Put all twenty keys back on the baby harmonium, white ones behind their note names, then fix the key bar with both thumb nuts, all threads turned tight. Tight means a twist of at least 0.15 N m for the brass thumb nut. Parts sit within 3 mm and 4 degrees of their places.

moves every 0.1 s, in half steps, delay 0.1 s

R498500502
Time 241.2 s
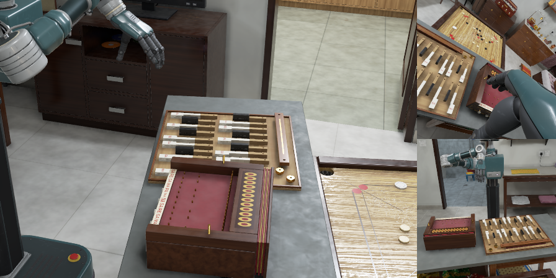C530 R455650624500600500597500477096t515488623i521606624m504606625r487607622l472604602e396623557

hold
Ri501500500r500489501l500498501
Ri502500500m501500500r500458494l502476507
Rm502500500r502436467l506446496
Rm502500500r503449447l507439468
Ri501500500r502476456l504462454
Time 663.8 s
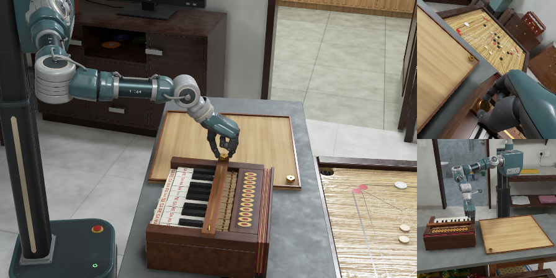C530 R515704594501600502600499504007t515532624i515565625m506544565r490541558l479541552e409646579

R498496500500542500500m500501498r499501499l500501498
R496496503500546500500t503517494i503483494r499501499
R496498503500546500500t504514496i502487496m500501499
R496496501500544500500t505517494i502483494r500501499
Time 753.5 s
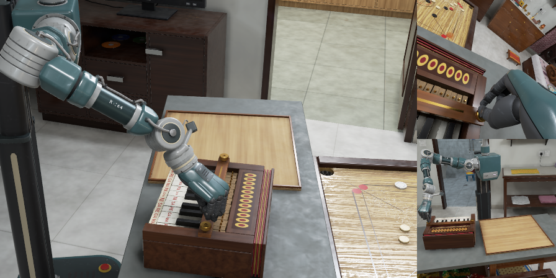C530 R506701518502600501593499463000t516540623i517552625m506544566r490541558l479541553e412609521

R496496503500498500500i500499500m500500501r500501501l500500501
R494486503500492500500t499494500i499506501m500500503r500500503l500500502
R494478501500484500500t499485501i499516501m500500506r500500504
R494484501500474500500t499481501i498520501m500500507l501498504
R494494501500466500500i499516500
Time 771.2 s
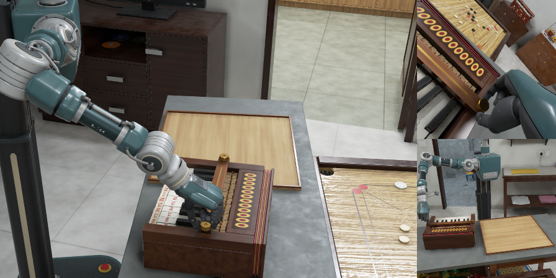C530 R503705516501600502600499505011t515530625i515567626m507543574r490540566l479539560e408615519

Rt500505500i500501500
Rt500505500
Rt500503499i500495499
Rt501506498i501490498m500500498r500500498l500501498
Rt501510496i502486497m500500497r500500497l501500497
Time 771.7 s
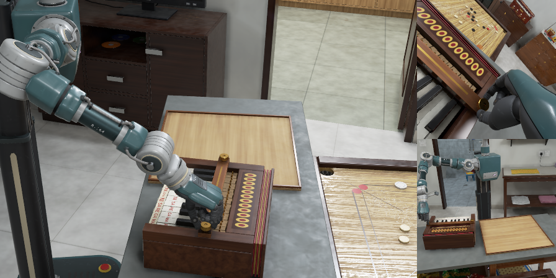C530 R503705516501600502600499505008t515533625i515568626m507543574r490540566l479539560e407615519

Rm500500497l501500497
Rt501511496m500500497r500500497l501501497
Rm500500497r500500497l501500497
Rm500500497r500500497l500500498
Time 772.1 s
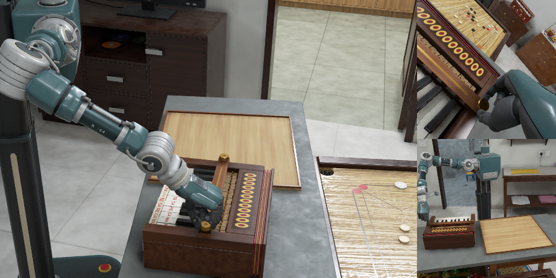C530 R503705516501600502600499505007t515533624i516566626m507544570r490540562l479540556e408615519

Rt501511497m500500497r500500497l500500498
hold
Rm500500497r500501497l500501498
hold
Rm500500497l500501498
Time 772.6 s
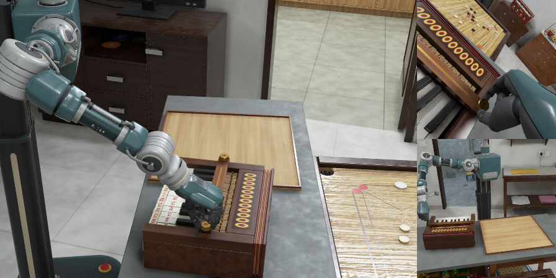C530 R503705516501600502600499505007t515533624i516566626m507544566r491541558l479540553e407615519

Rr499501499
hold
Rm500501499r499501499l500501499
hold
hold
Rr500502499
hold
hold
R497498505
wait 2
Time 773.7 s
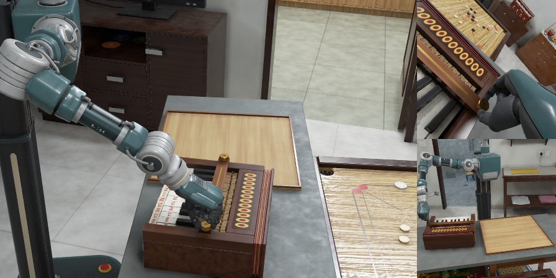C530 R503705516501600502600499505008t515533624i515566626m507545563r490543556l478542551e407615519

Rt501509498i501491498m500500501r500500501l500500501
Rt500498500i500502500m500500502
Rt499495500i501505500m500500503r500499502l500499502
R499498504t495496500i505503500r500499502
Rt489500500i510499500m500500502r500499502l501499502
Rt486505500i513495500m500500502r500500502
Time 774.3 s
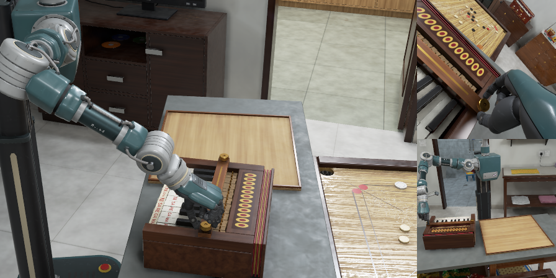C530 R503705516501600502600499505013t510529624i521570626m507545566r490542558l478541553e408615519

Rt488507500i511493500l501500502
Rt496509499i504492499m500500502r500500501
Rt505511499i497490498r500500501
Rt511513498i494487497
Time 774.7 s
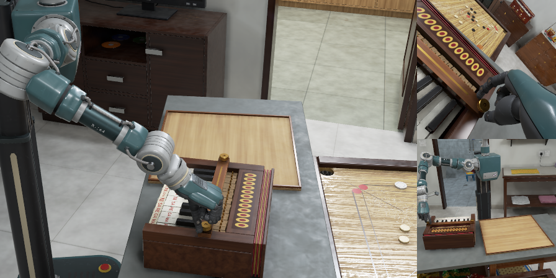C530 R503705516501600502600499505000t500539624i529561625m507545569r490542560l479541555e408615519

Rt512508500i495491498r500500501
Rt511507499i495492498m500500501
Ri495493497l500500501
Rt511507498i494492497
R498498502t513508497i494492496
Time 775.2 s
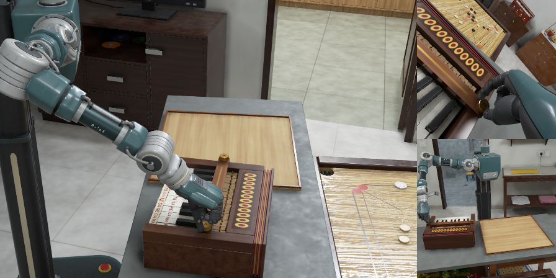C530 R503705516501600502600499505000t502538624i526561626m507545570r490542561l478541555e408615519

Rt515508497i494492497
Rt516509497i494492497
Ri494491497
Rt517511497
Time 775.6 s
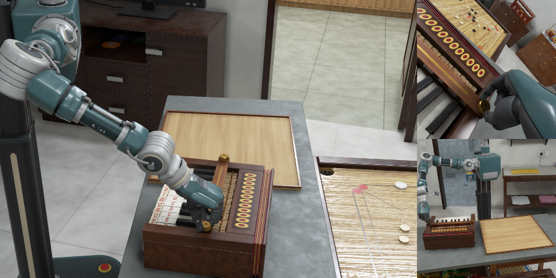C530 R503705517501600502600499506003t502536623i520563626m507545570r490542561l478541556e408615519

Rt514510498i497491497
Rt513505499i499496498
Rt510496501i499504500
Rt509493501i498506500
